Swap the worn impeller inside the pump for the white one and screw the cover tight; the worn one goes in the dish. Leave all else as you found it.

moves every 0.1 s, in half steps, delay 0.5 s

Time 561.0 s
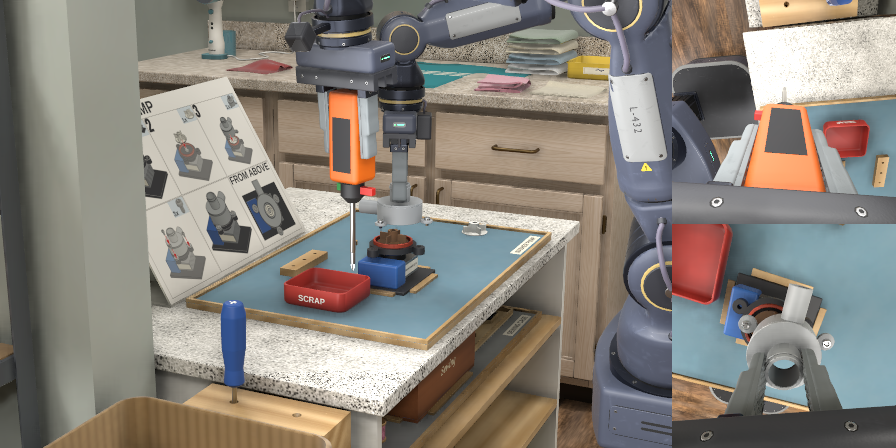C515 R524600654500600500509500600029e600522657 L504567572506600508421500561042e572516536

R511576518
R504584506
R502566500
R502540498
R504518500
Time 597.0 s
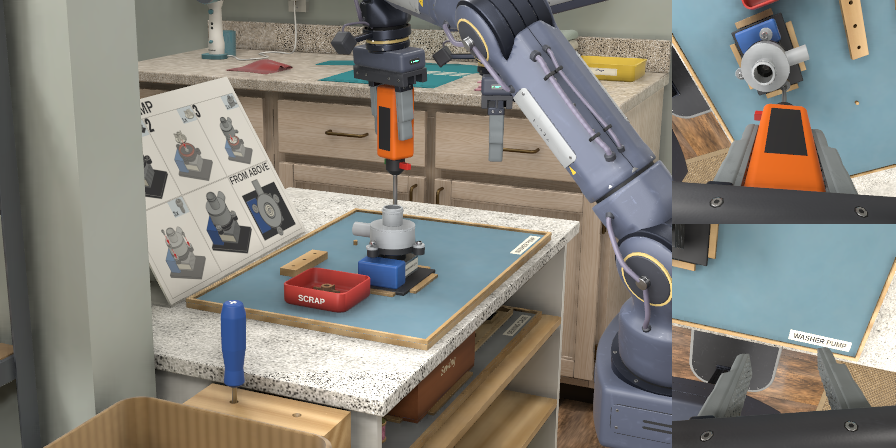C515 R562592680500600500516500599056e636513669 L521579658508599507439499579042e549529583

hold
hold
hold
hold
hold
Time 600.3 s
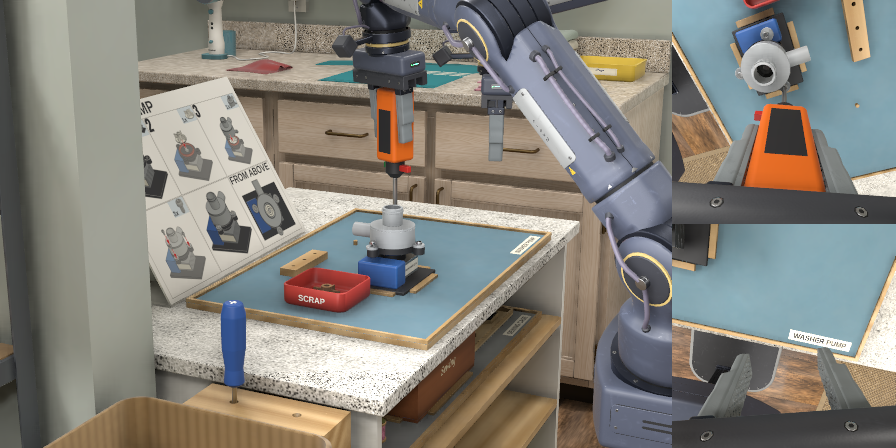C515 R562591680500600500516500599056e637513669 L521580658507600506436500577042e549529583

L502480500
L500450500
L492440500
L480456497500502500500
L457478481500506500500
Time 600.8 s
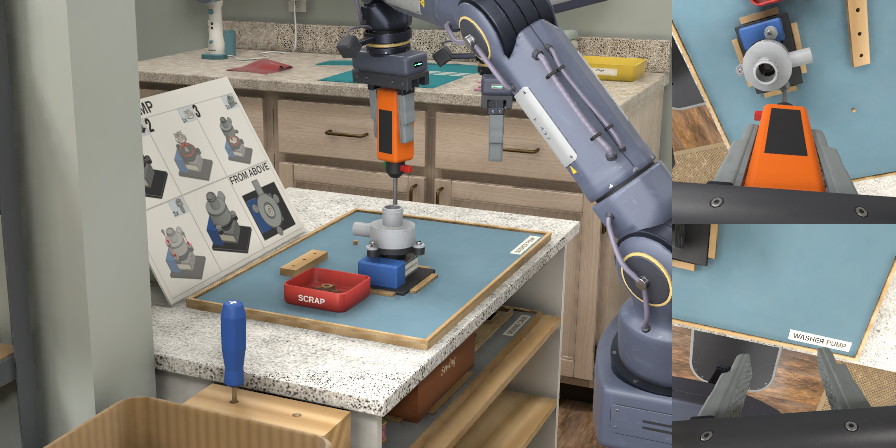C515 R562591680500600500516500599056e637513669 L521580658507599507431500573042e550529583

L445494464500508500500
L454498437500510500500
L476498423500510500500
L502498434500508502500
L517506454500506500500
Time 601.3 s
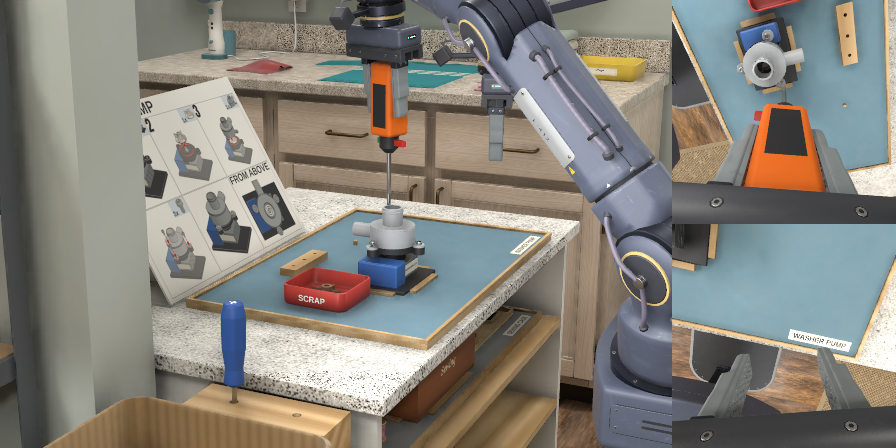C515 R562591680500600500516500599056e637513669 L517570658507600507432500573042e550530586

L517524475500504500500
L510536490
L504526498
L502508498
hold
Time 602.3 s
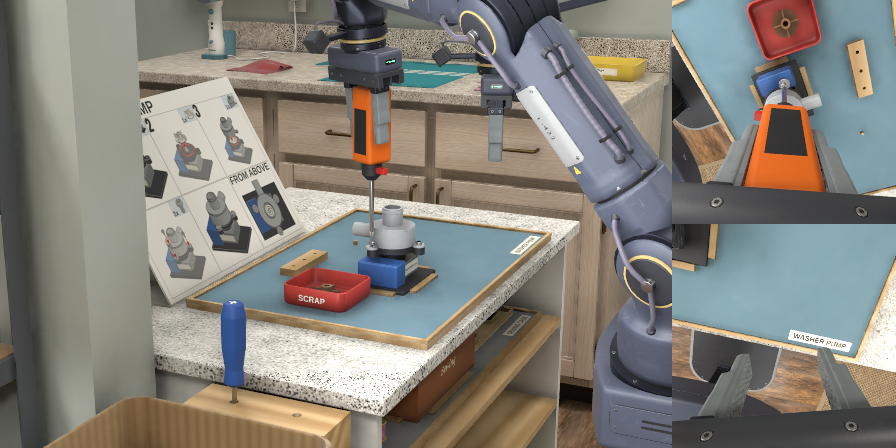C515 R562591680500600500516500599056e637513669 L511577640507600506439500579042e549526571

L502510498
L500514498
L500516498
L500520500
L500522500
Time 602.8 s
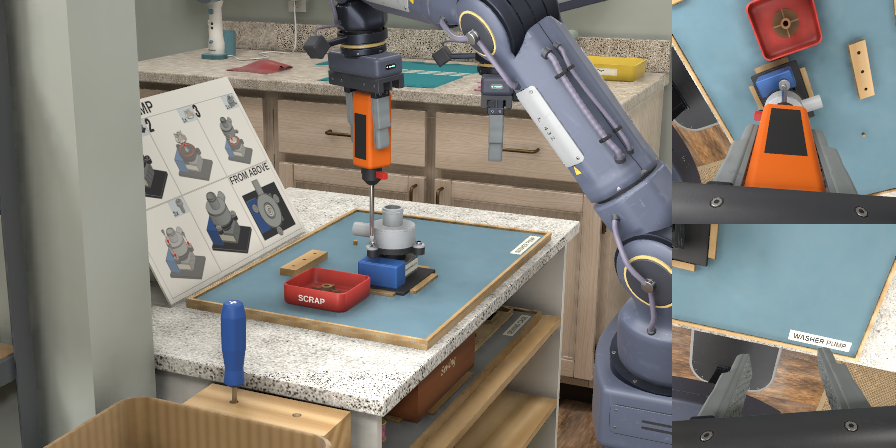C515 R562591680500600500516500599056e637513669 L512579640507600506439500579042e548526570

hold
hold
hold
hold
hold
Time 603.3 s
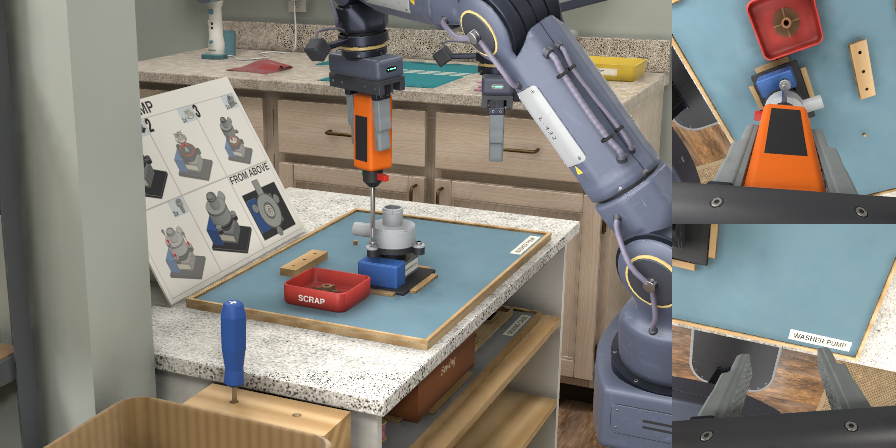C515 R562591680500600500516500599056e637513669 L512579640507600506439500579042e548526570

hold
hold
hold
hold
hold
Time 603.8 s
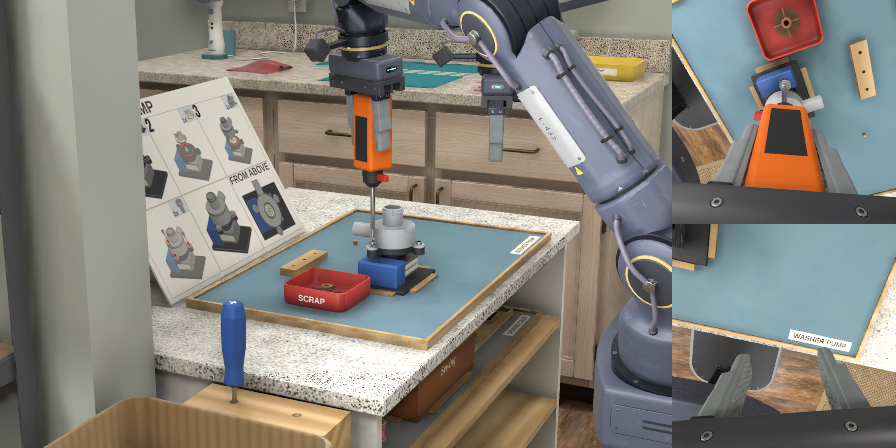C515 R562592680500600500516500599056e636513669 L512579640507600506439500579042e548526570

hold
hold
hold
hold
hold
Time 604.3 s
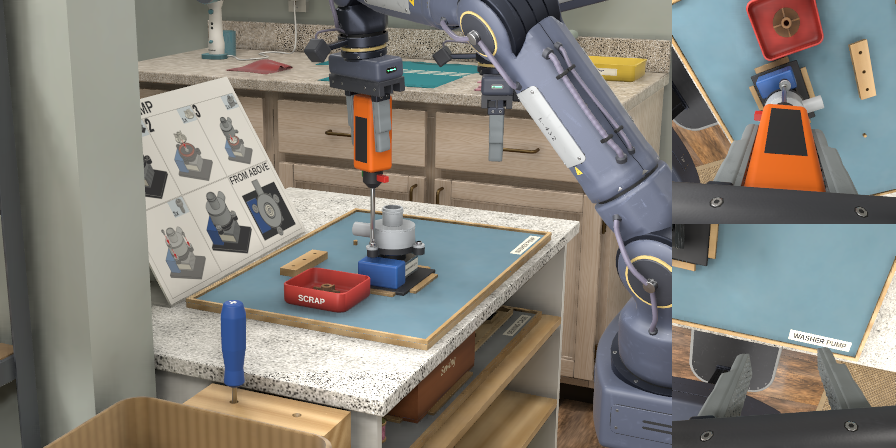C515 R562591680500600500516500599056e636513669 L512579640507600506439500579042e548526570

hold
hold
hold
hold
hold
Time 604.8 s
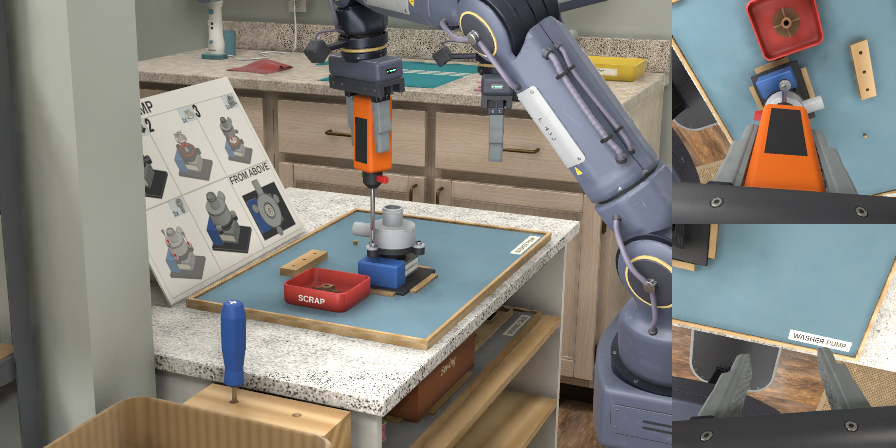C515 R562591680500600500516500599056e636513669 L512580640508600506439500579042e548526570

hold
hold
L500514498
hold
hold
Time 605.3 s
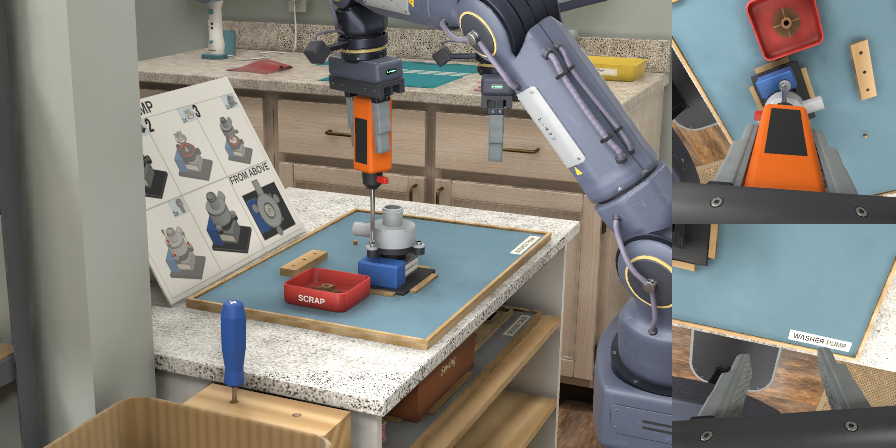C515 R562591680500600500516500599056e636513669 L512580640508600506439500579042e548526570

hold
hold
hold
hold
hold
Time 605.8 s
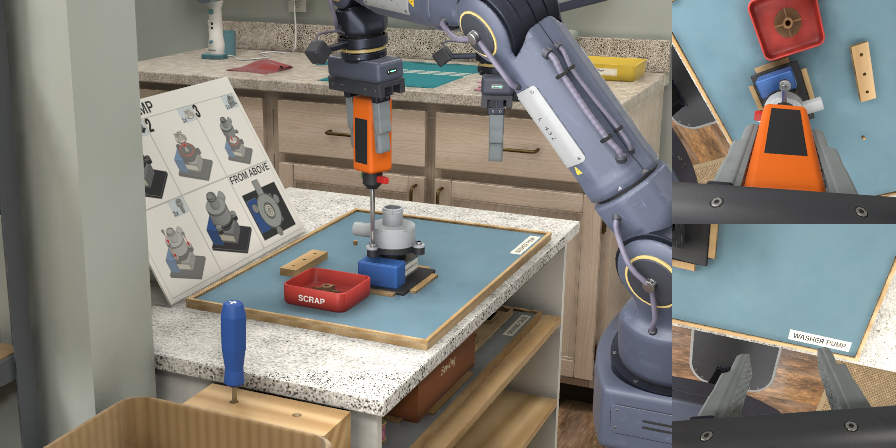C515 R562591680500600500516500599056e637513669 L512580640508600506437500578042e548526570

L500514500500494500500
L500514498500484500500
L500514498500484500500
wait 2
L502484500
L500456498
L500442490500494502500
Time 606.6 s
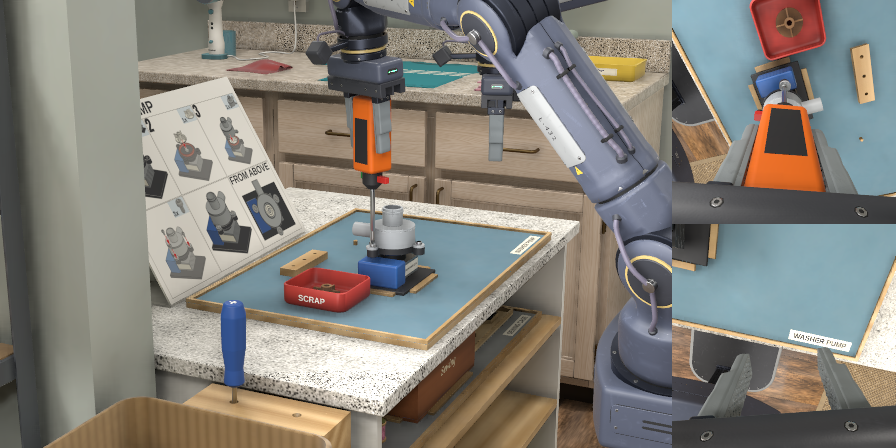C515 R562591680500600500516500599056e637513669 L512580640508599507434500575042e548526570

L499454474500486502500
L488470444500468500500
L480484415500452500500
L475492397500444500500
L477494395500442500500
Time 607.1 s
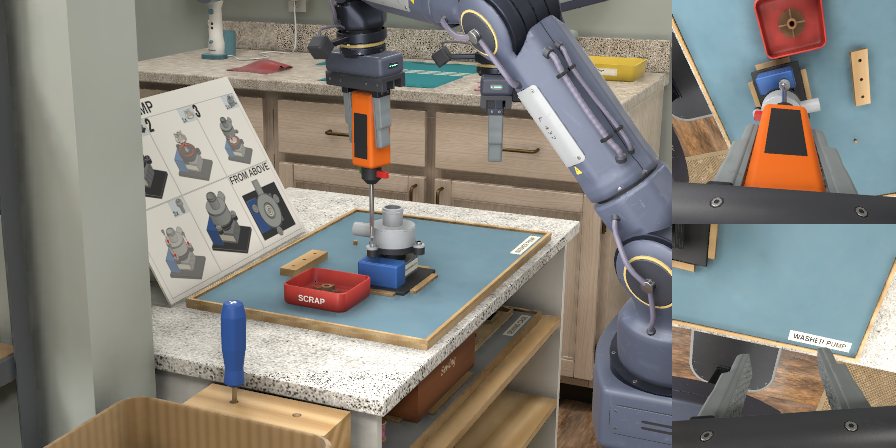C515 R562592680501600500516500599056e637513669 L511576640507600507431500572042e549526570

L475494393500438500500
L475494393500438500500
L475494393500438500500
L475496395500438500500
L475496395500438500500
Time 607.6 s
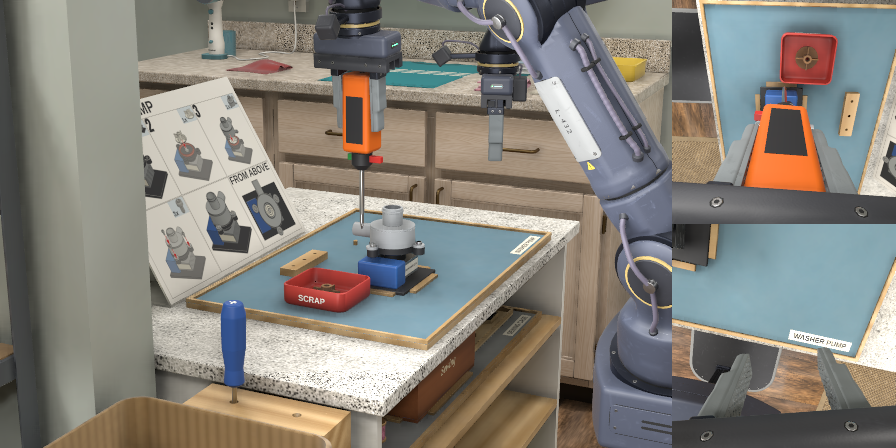C515 R562591680500600500516500599056e637513669 L507570624504600508412500547042e554521559

L475494395500438500500
L477494397498440500500
L475494395498438500500
L475498397500440500500
L475506399500438500500
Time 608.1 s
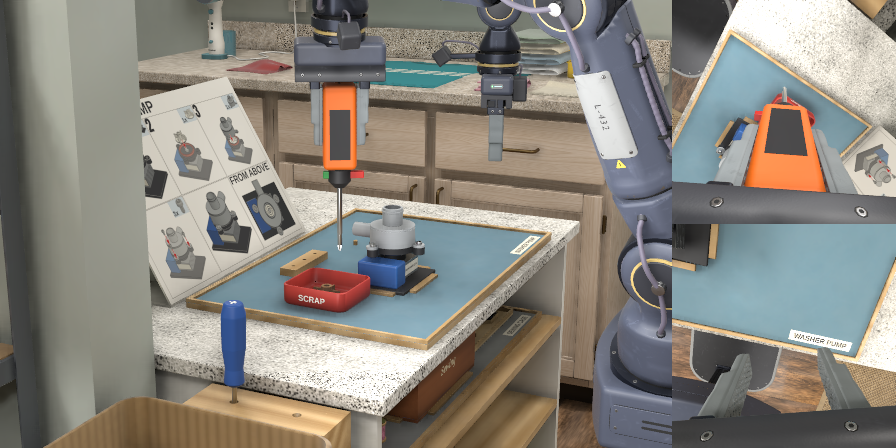C515 R562591680500600500516500599056e637513669 L500569596499600510400500491042e564517544

L479518409500436500500
L482532422500440500500
L486554440500462500500
L491572460
L497586476498498502500
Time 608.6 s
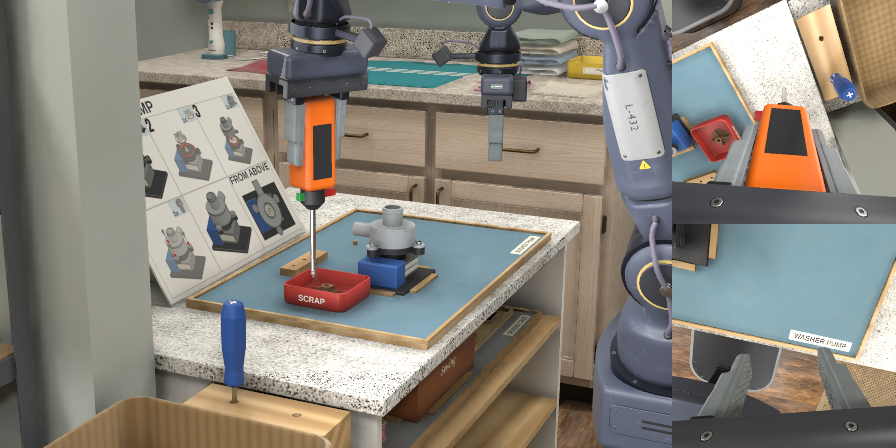C515 R562591680500600500516500599056e637513669 L492569568494600508422500438042e570516538

L502588492
L504578500
L502560500500500500500
L502532500
hold
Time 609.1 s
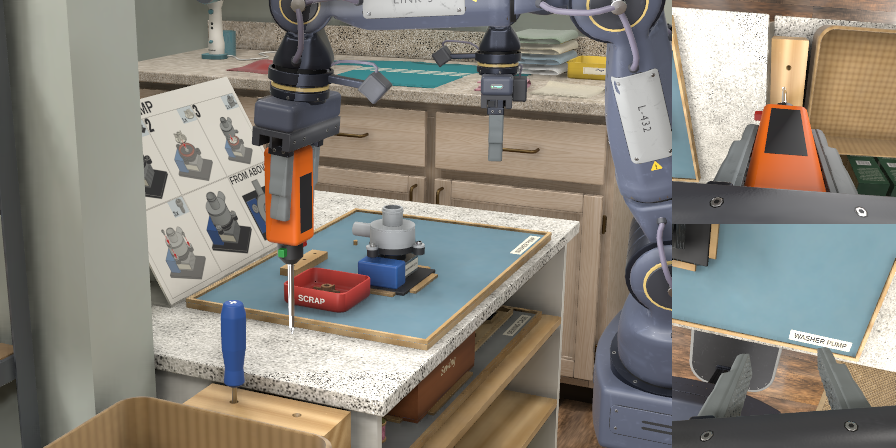C515 R562591680500600500516500599056e637513669 L486584548492600505453501412042e569517536

hold
hold
hold
hold
L504496502
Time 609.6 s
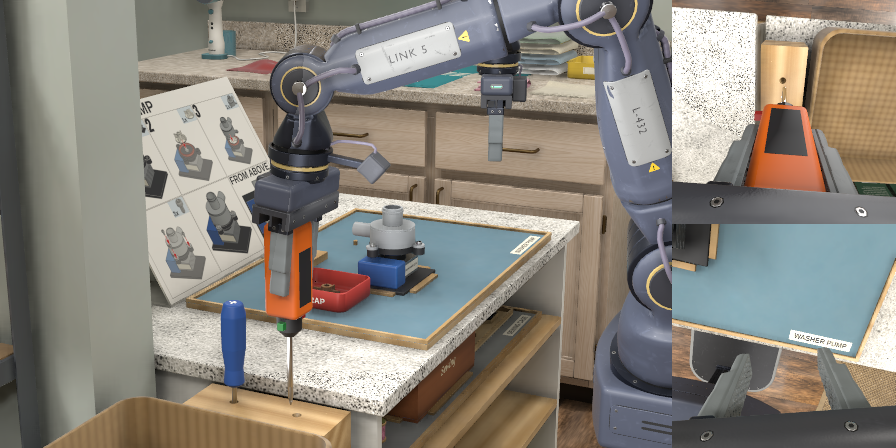C515 R562591680500600500516500599056e637513669 L486600548492600504453500412042e566518536

L504496504
hold
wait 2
L508502500
L512510498
L510526498
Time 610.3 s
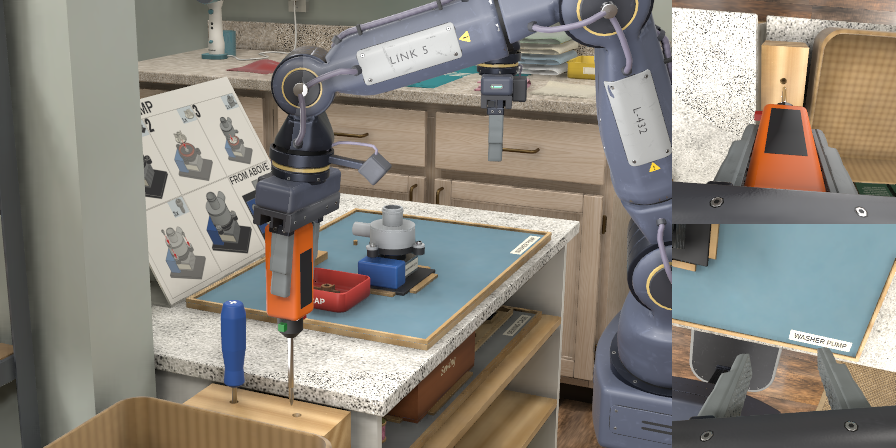C515 R562591680500600500516500599056e637513669 L487600548492600504453500412042e566518536

L506544498
L502554500
L502556500
L504552502
L502544502
L502524500
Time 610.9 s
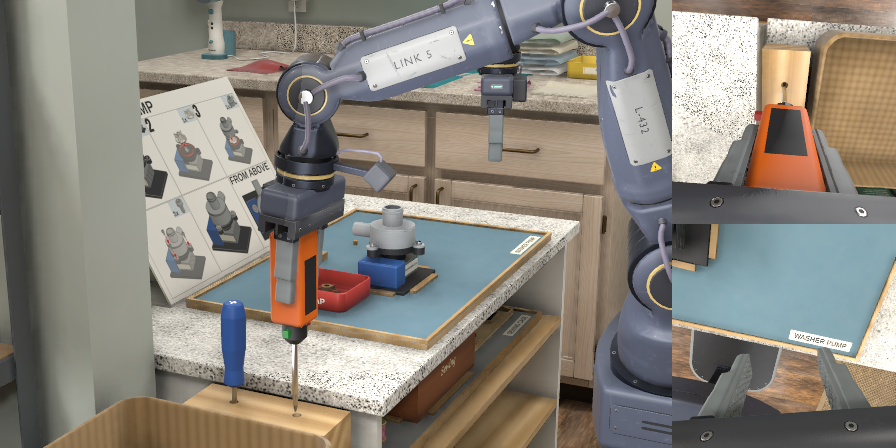C515 R562591680500600500516500599056e637513669 L488603548491600504453500412042e566518536

hold
hold
hold
L502500500500500500538
hold
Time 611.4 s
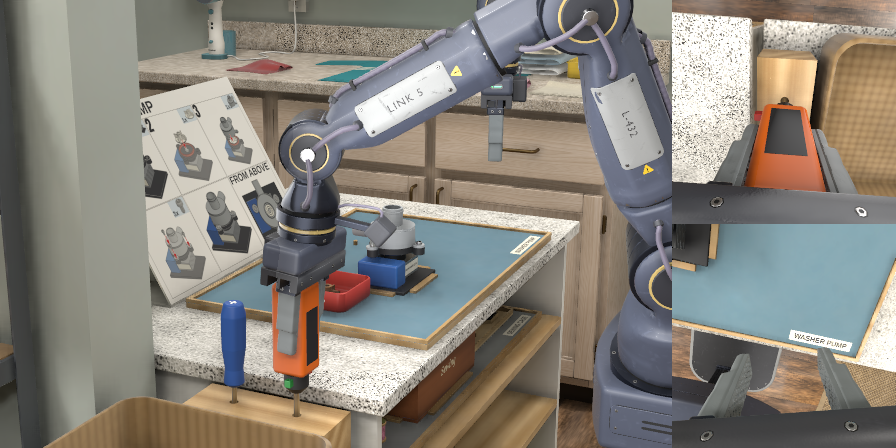C515 R562591680500600500516500599056e637513669 L488618548492600504453500412042e561520537

hold
hold
hold
hold
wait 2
L502482500
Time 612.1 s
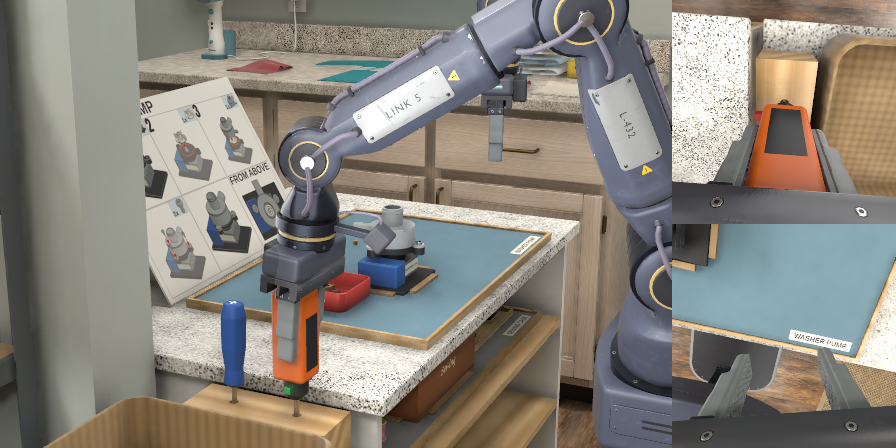C515 R562591680500600500516500599056e637513669 L488619548492600504453500412042e560520537

L502454500
L502428502
L502410502
L502404500
L502404500
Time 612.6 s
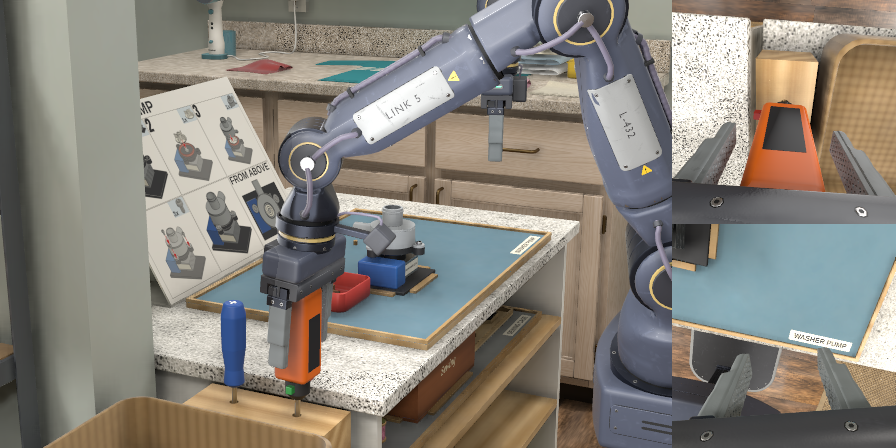C515 R562591680500600500516500599056e637513669 L488619548492600504453500412080e560520537

L502412500
L502430500
L502452500
L502478500
hold
